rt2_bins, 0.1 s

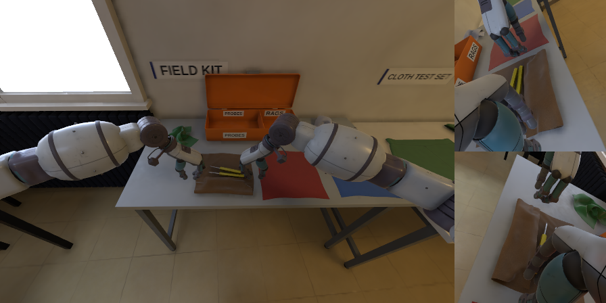R 614 -116 887, -6 -22 -97, 29 93 -23, 24, tips 22 35 154, 30 79 155, 6 80 155. L 613 158 885, -4 15 -99, -27 95 15, 20, tips 21 -38 154, 30 -78 155, 6 -78 154. Base. Head 0 45. Camera 196 0 1446, 71 0 -71, 0 -100 0

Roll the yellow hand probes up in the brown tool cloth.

0 128 129 122 128 128 130 219 128 131 126 128 126 127 128 126 128 127 125 124 132 130 127 213 128 128 128 128 128 128 128 128 128 128 128 128 128 128
